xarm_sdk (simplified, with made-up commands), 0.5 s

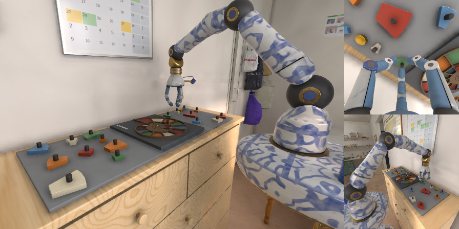R 597 -19 82, -1 0 -100, -26 97 0, 24, tips 0 -20 147, 18 10 147, -17 10 147. Base. Camera 26 662 266, 63 -73 -27, -75 -66 2
arm.set_servo_cartesian([596.8, -19.0, 81.7, 179.9, -0.4, -165.1])
arm.set_gripper_position(143)
arm.move_thumb(0.0, -19.9, 146.6)
arm.move_index(17.6, 10.2, 146.6)
arm.move_middle(-16.8, 9.8, 147.1)
base.move(0.0, 0.0, 0.0)

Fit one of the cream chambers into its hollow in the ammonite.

arm.set_servo_cartesian([638.6, -86.4, 79.4, 180.0, -0.4, -159.7])
arm.set_gripper_position(144)
arm.move_thumb(0.0, -19.6, 146.6)
arm.move_index(17.7, 10.4, 146.6)
arm.move_middle(-17.0, 9.8, 147.0)
base.move(-0.1, 0.1, 0.0)
